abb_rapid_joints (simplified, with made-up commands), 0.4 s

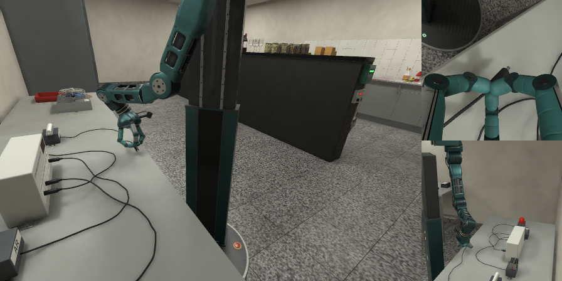R joints 94 19 67 -22 -112 -96, 71 -292 37, 37 39 -84, 92 -26 29, 1, tips 0 -9 137, 6 3 133, -9 5 136. Torso joints 833. Base. Camera 750 168 421, -90 -18 -41, -21 98 5
MoveAbsJ [94.3,18.6,67.4,-21.7,-112.3,-96.3], v10, fine, tool0;
g_MoveTo 1.5;
Set_thumb [0.0,-9.4,136.5];
Set_index [6.0,3.4,133.1];
Set_middle [-9.4,5.4,136.4];
Set_torso [833.5];
Set_base [0.0,0.0,0.0];

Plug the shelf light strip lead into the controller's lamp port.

MoveAbsJ [93.2,16.7,73.7,-10.2,-112.3,-79.1], v150, fine, tool0;
g_MoveTo 0.0;
Set_thumb [0.0,3.6,127.6];
Set_index [-4.2,-2.3,125.3];
Set_middle [5.3,-3.4,123.6];
Set_base [0.2,0.0,0.0];
